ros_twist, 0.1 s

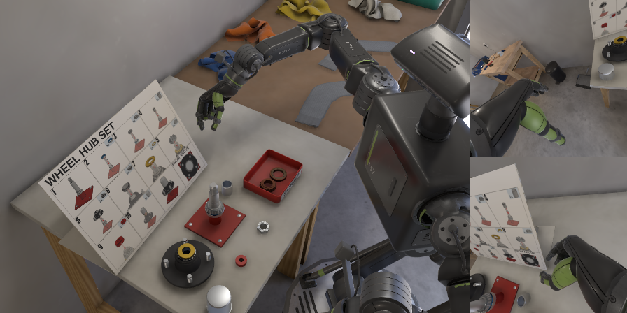R 464 -335 126, 25 74 -62, 71 -58 -41, 15, tips 15 26 123, 16 67 124, 6 43 74, -10 40 65, -22 39 59. L 399 360 225, 0 0 -100, -100 0 0, 96, tips 15 12 123, 21 -106 124, 4 -106 125, -13 -107 122, -28 -104 102. Base. Camera 539 612 989, -11 -68 -72, -99 16 0

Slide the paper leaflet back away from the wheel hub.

right_twist: {linear: {x: 0.101, y: -0.097, z: 0.017}, angular: {x: 0.38, y: 0.05, z: -0.05}}
right_gripper: {position: 0.022}
right_thumb: {thumb_x: 0.006, thumb_y: 0.027, thumb_z: 0.004}
right_index: {index_x: 0.001, index_y: -0.034, index_z: 0.004}
right_middle: {middle_x: 0.000, middle_y: 0.000, middle_z: 0.000}
right_ring: {ring_x: 0.000, ring_y: 0.000, ring_z: 0.000}
right_little: {little_x: 0.000, little_y: 0.000, little_z: 0.000}
left_twist: {linear: {x: 0.000, y: -0.003, z: 0.001}, angular: {x: 0.00, y: 0.00, z: 0.00}}
left_gripper: {position: 0.096}
left_thumb: {thumb_x: 0.000, thumb_y: 0.000, thumb_z: 0.000}
left_index: {index_x: 0.000, index_y: 0.000, index_z: 0.000}
left_middle: {middle_x: 0.000, middle_y: 0.000, middle_z: 0.000}
left_ring: {ring_x: 0.000, ring_y: 0.000, ring_z: 0.000}
left_little: {little_x: 0.000, little_y: 0.000, little_z: 0.000}
cmd_vel: {linear: {x: 0.000, y: 0.000}, angular: {z: 0.00}}
